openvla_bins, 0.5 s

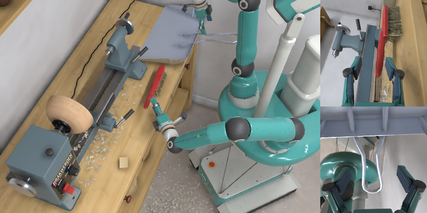R 241 -408 1872, 32 63 70, 35 -77 53, 96. L -25 -9 1657, -39 -74 55, 14 55 82, 53. Camera 1440, -1 -57 -82

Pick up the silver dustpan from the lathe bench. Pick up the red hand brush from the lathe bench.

128 128 128 128 128 128 255 120 127 153 114 122 167 140
